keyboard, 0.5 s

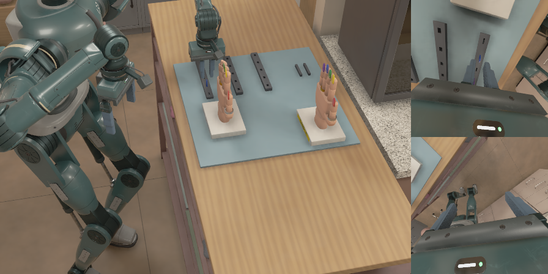R -207 996 1086, 0 100 0, -32 0 -95, 110. L 1 1265 1569, 0 100 0, -98 0 -20, 18. Base. Camera 2215, 0 70 71, 100 0 0

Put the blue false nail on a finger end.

L> a1 f12
